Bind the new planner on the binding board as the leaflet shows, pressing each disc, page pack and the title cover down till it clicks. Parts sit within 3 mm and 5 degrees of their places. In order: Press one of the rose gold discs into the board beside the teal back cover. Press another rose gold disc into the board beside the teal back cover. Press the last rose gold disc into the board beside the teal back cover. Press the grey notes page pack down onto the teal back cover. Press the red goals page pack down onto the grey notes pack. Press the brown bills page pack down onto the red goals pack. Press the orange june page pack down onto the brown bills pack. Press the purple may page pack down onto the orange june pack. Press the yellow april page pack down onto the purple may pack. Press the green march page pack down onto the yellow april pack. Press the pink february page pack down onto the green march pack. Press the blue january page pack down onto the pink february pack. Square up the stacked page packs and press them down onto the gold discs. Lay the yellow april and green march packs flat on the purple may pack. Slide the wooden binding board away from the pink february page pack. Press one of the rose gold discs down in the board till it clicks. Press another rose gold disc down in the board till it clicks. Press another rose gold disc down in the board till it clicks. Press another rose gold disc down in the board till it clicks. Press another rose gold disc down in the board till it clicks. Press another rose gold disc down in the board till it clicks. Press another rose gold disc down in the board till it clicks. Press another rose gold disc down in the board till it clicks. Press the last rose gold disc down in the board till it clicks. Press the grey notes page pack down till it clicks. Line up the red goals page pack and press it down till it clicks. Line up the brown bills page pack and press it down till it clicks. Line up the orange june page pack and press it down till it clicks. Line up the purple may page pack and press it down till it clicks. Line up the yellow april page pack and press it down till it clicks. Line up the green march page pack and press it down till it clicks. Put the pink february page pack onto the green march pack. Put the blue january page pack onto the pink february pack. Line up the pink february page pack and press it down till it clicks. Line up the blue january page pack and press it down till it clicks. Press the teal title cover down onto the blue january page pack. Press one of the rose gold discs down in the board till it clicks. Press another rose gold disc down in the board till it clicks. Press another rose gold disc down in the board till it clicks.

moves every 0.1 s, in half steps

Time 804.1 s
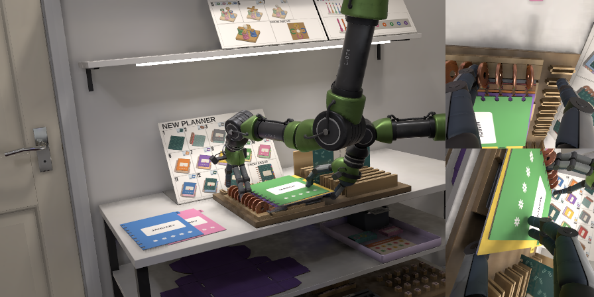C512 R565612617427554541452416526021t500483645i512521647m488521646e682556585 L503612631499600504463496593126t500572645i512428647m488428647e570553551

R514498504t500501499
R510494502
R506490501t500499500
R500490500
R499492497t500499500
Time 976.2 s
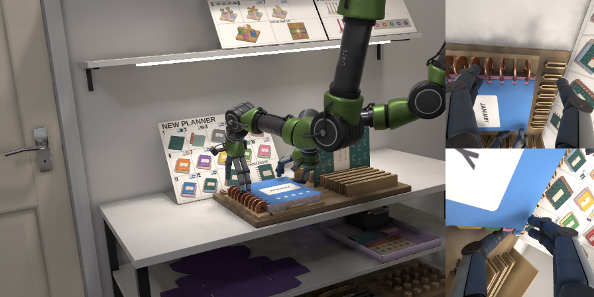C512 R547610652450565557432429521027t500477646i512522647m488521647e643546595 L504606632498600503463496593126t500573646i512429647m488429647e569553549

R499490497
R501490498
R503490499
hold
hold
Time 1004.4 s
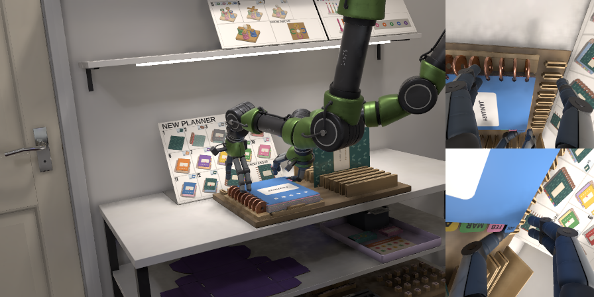C512 R544610657454564562431431521027t500477646i512522647m488521647e637543597 L504606632498600503463496593126t500573646i512428647m488429647e569553549

R511502501t500501499
R519500502
R523498502t500499500
R520496500t500499501
hold
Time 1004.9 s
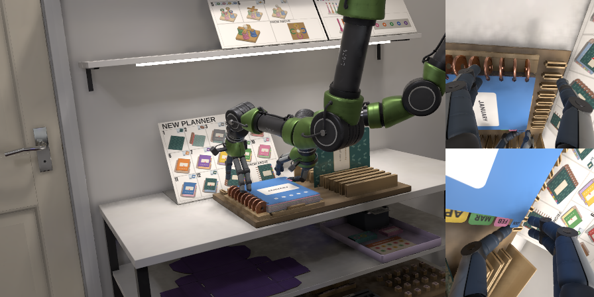C512 R547610657454564562431431521027t500478645i512522647m488521647e640544597 L504606632498600503463496593126t500573646i512428647m488429647e569553549

hold
hold
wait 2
R509492491 L503500499
R517484482 L503502499501500498500
R525474465496500505500 L508506502
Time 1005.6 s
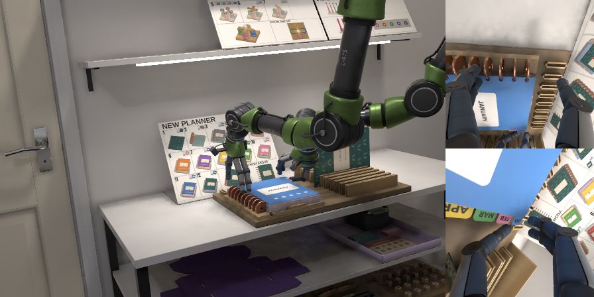C512 R548609656455564562431431521027t500477646i512522647m488521647e642545596 L504606632498600503463496593126t500573646i512428647m488429647e569553549

R528468453492502507500 L510506502
R527466442486502511500 L510506502
R521470435482504516500 L506502501
R510480430478504519500
R503490427475506521500
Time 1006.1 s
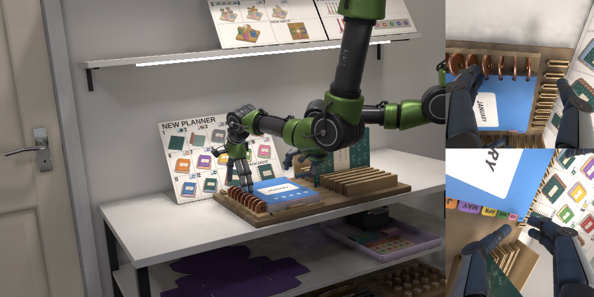C512 R553603644450566556438428529027t500477646i512522647m488521647e652550591 L505607632499600503463496593126t500573646i512428647m488429647e569553549

R497496426475506521500
R497498430476506520500
R497504448483504514500
R497510468490502508500
R498514486496500505500 L503502499
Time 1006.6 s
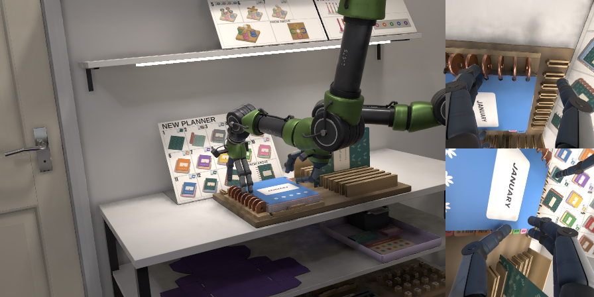C512 R551603631444567548448426543027t500477646i512522647m488521647e657552588 L505607632499600504463496593126t500573646i512428647m488429647e569553549

R500514496 L503504499
R503512499501500503500 L503510499501500503500
R504512500 L503512497503500503500
R504514500t500499500 L503516497
R503516499502500501500 L504520495505500503500
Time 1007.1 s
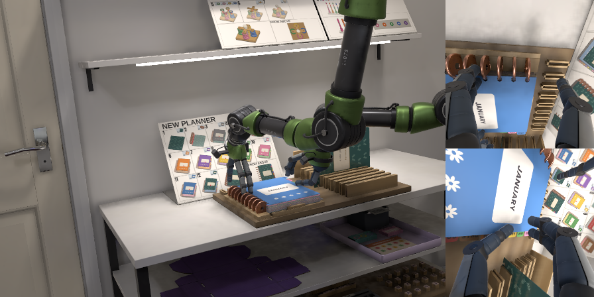C512 R551606630443566548449425543023t500482645i512522647m488521647e657552588 L505608632498600504463495593126t500573646i512428647m488428646e569553549

R502516501t500495501 L504522495
R502516501502500501500t500493502 Lm500502501
Rt500491503
Rt500489504 Lm500503502
Rt500486504
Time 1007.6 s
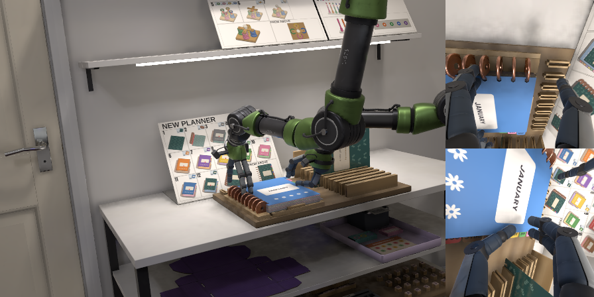C512 R552607630442566549450425542019t500485643i512522647m488521647e658552588 L505608633498600504463496593126t500573646i512428647m488427646e569553549

Rt500485505 Lm500504502
Rt500483505
Rt500482505
Rt500481505 Lm500504502
Rt500480504 Lm500505502
R499514502t500479504
R499514502t500478504
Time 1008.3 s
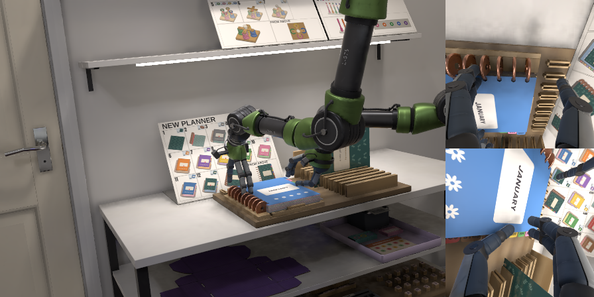C512 R551606630442565549450424542022t500483644i512522647m488521647e658552588 L505608632498600503463496593126t500573646i512428647m488427646e569553549

R499508502t500477504 L504512495504502502500
R499502502499500497500t500477504 L503504497502502501500m500505502
R499498502t500477504 L503500497502500501500m500505502
R502496501497500497500t500478504 L501496498
R504494500t500480503 L501492498504500502500
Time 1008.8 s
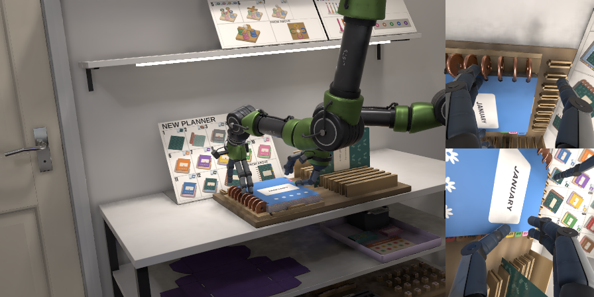C512 R551604631443566548449425543029t500475647i512522647m488521647e657552588 L505608632499600502463497593126t500573646i512428647m488430647e569553549

R507490499t500482502 L501488498
R516486499t500485501 L501488498
R523486502501500498500t500488501 L499488497m500499500
R520490518504498495500t500493500 L497488497m500497499
R511498538510498492500t500498500 L495488496
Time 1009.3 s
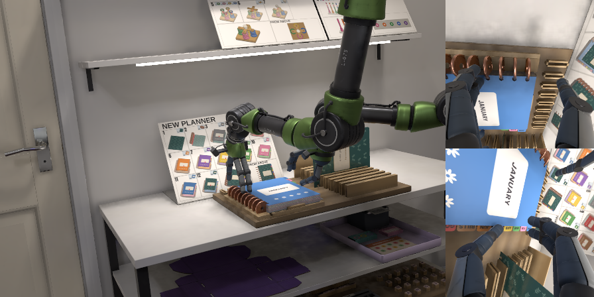C512 R553602632444567548448426542042t500462648i512522647m488521647e658553588 L504606632499600504463496593126t500573646i512428647m488431648e569553549

R500502557517496488500t500503500 L495492497m500497499
R493504567521496483500t500510499
R491504573522494481500t500513498
R492506571522496481500t500511498
R492512565521496483500
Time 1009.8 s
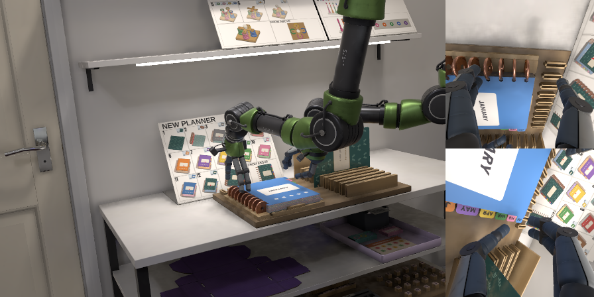C512 R552603647450566556437428529029t500475646i512522647m488521647e651550592 L503606632499600504463496593126t500573646i512428647m488429647e568553549

R489520557518496484500t500503499
R485526546517496488500
R483528536514496489500t500501500
R484526526
R488520516
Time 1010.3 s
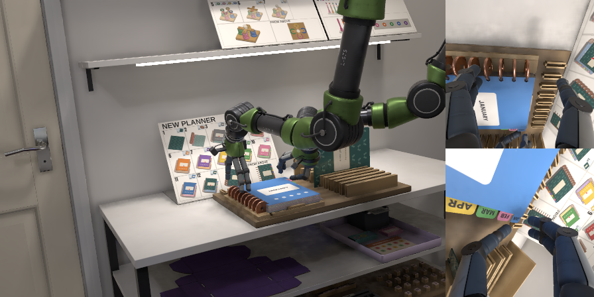C512 R548609656454564562431431520027t500477646i512522647m488521647e642546596 L503606632499600504463496593126t500573646i512428647m488429647e569553549

R494512508
hold
hold
hold
R494500499
R487500500500502500500
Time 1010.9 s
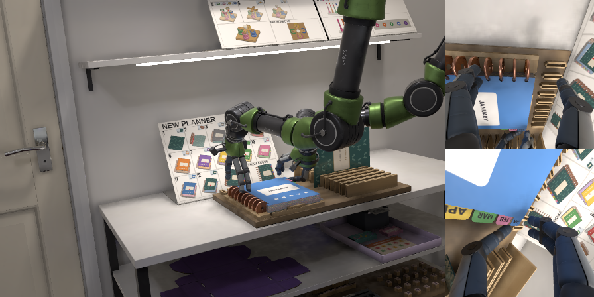C512 R547610657454564562431431520027t500477646i512522647m488521647e640545596 L504606632499600504463496593126t500573646i512428647m488429647e569553549

R483500499 L503498499
R488498497
R494498495
R497494497
hold
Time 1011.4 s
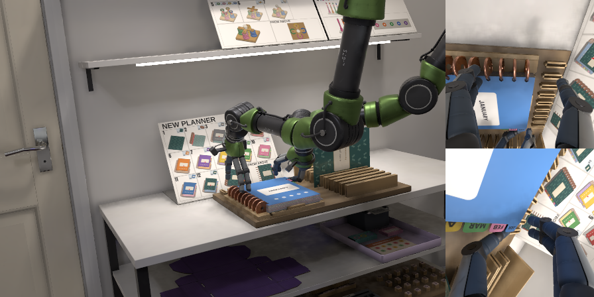C512 R544610656455564562431431521027t500477646i512522647m488521647e637543597 L504606632499600504463496593126t500573646i512428647m488429647e569553549

R501494498
hold
hold
R503496499
Rt500501499
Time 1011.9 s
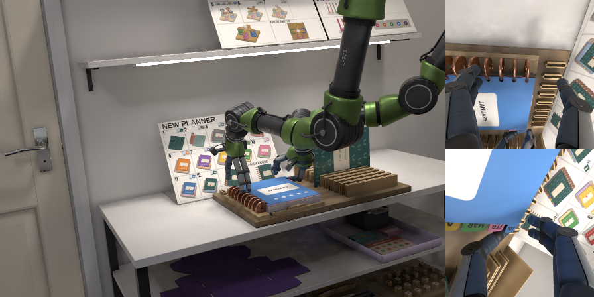C512 R544609656455564562431431521027t500477646i512522647m488521647e637543597 L504606632499600503463496593126t500573646i512428647m488429647e569553549

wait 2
Rt500501500
hold
Rt500502500
hold
R501496498
hold
R501494498
hold
R502498496
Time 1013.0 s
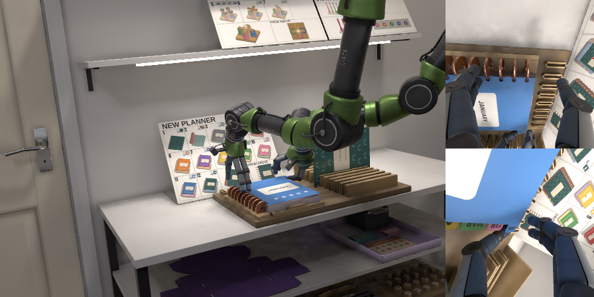C512 R544609656455564562431431521026t500478646i512522647m488521647e637543597 L504606632499600503463496593126t500573646i512428647m488429647e569553549

R502502496
R502504496
R503504499t500501500
R503504499
R503504499
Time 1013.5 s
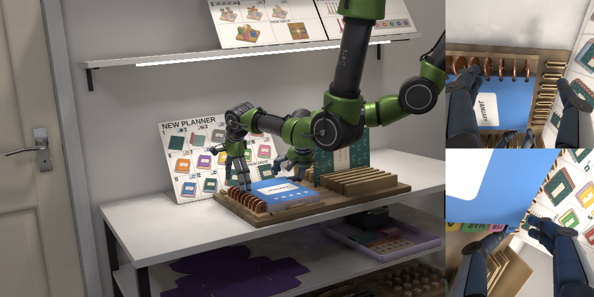C512 R544610656455564562431431521026t500478646i512522647m488521647e637543597 L504606632499600504463496593126t500573646i512428647m488429647e569553549

R506504501
R510502502t500500499
R519500502
R525496503t500499500
hold
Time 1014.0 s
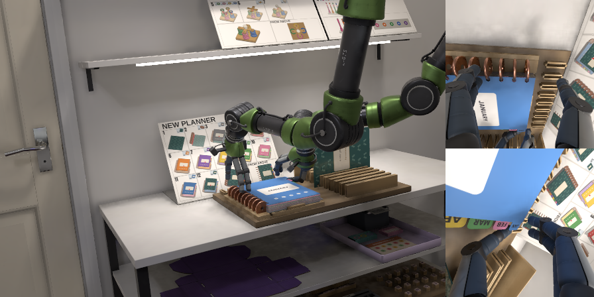C512 R546610657455564562431431521026t500478645i512522647m488521647e639544597 L503606632499600504463496593126t500573646i512428647m488429647e569553549

R513496501
hold
hold
hold
hold
L513484495499500497500
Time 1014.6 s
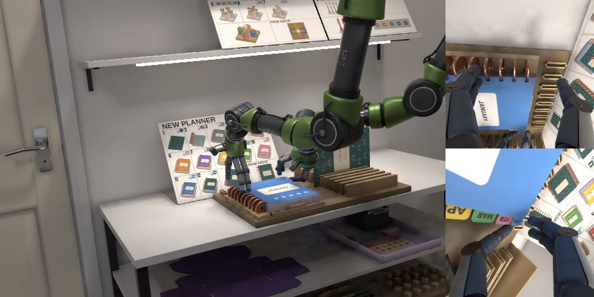C512 R547610657455564562431431521027t500478645i512522647m488521647e640544597 L504606632499600504463496593126t500573646i512428647m488429647e569553549

L528472487502502492500
L557474471501504483500
L582486456503506475500
L599498447503506469500
L604504447504508467500
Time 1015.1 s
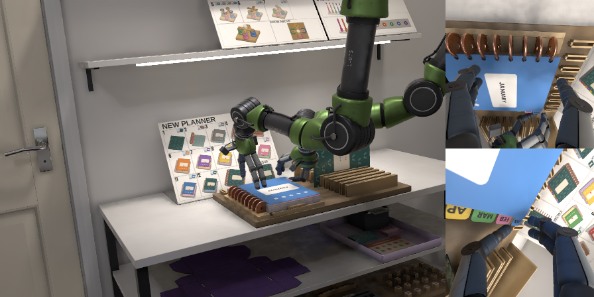C512 R548610657455564562431431521027t500478645i512522647m488521647e640544597 L518602624514599505466500594126t500573646i512428647m488429647e574555543

L596512463504506473500
L585518482502504481500
L568522500501502489500
L553522509
L531520510
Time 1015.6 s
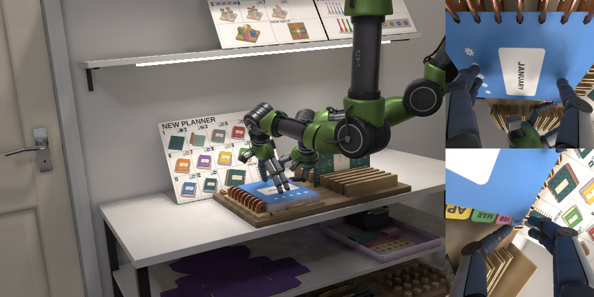C512 R548610657455564562431431521027t500478645i512522647m488521647e640544597 L534606622525597506469503595126t500573646i512428647m488429647e580556536

L517518506
L506516501
L503512499
L503510497
L503514497i500501500
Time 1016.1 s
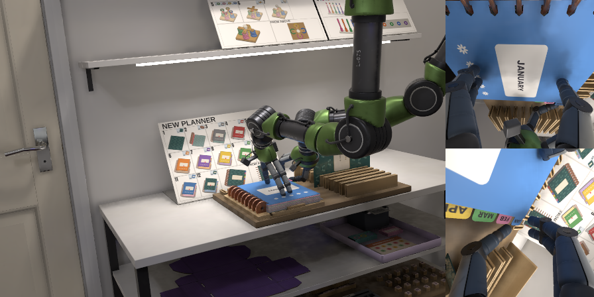C512 R548610657455564562431431521027t500478645i512522647m488521647e640544597 L535608622525597506468502595126t500572646i512428646m488429647e581556536

hold
hold
Li500502501
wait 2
L503514497i500503501
L503516497t500501499
hold
Li500504502
L504516495
Lt500501500
Li500505502
hold
Li500505502
hold
L503518497i500505502
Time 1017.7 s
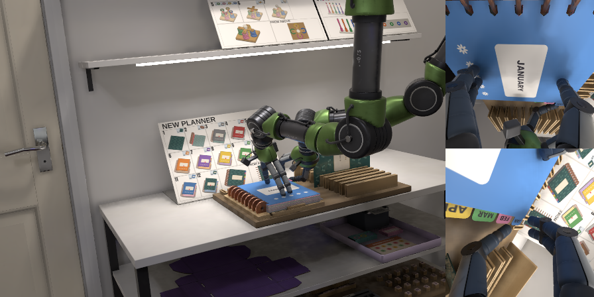C512 R548610657455564562431431521027t500478645i512522647m488521647e640544597 L535609623525597506468502595126t500573645i512428646m488429647e581556536

L503520497i500506502
hold
hold
Li500507503
Lt500501500
hold
Li500508503
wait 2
L503514497
L503508497t500502500i500509503
R495500502 L502504496
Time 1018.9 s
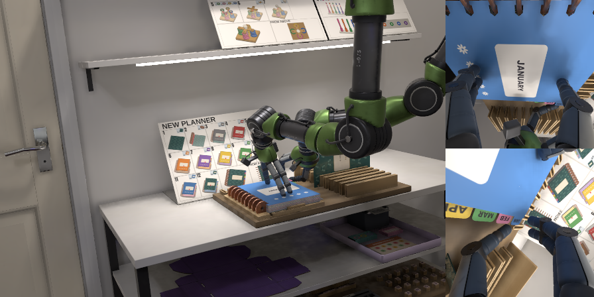C512 R548610657455564562431431521027t500478645i512522647m488521647e640544597 L535609622525597506468503595126t500573646i512428647m488429647e581556536

R492502503 L502500496
R489500499500498500500 L501494498
R491500496 L501488498t500497501i500504501m500502500
R490498493 L501482498t500492503i500505502m500506502
R492498494 L503480499t500487504i500506502m500509503
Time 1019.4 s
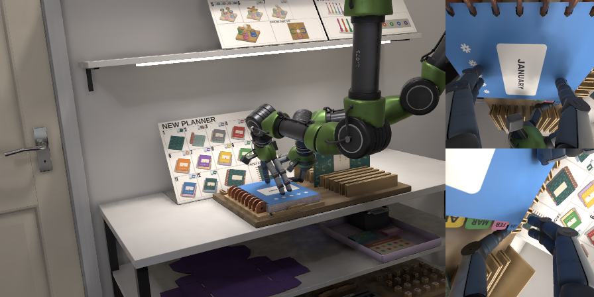C512 R545610657454564562431431520027t500478645i512522647m488521647e638543597 L534607622525597506469503595119t500569647i512434649m488432648e581556535

R494496495 L503484497t500502499i500495498m500498499
R497496497
R499496497 L503496499
R501494498
hold
